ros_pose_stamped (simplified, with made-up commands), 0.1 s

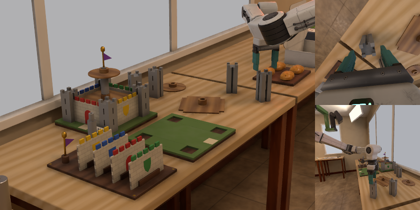R 815 26 149, 0 0 -100, 26 97 0, 74. Base. Camera -655 1533 771, 78 -52 -35, -56 -83 -2
pose: {position: {x: 0.8151, y: 0.0256, z: 0.1494}, orientation: {x: -0.130, y: -0.992, z: 0.000, w: 0.002}}
gripper: {position: 0.0740}
base: {forward: 0.0000, left: 0.0000, turn_left: 0.000}

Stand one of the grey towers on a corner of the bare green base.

pose: {position: {x: 0.8162, y: 0.0262, z: 0.1270}, orientation: {x: -0.130, y: -0.991, z: 0.000, w: 0.001}}
